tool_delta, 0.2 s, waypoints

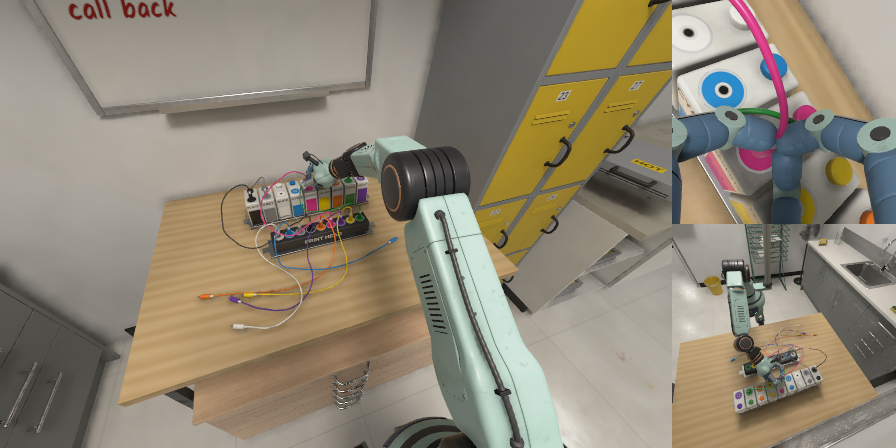R -99 508 743, -65 60 47, 59 -1 81, 1, tips 0 -14 132, 4 1 131, -6 5 130. Base. Camera 647, 0 70 72, 100 0 0

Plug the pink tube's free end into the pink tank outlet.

R484501512500498500512t500520485i474487475m518488481 B500500500
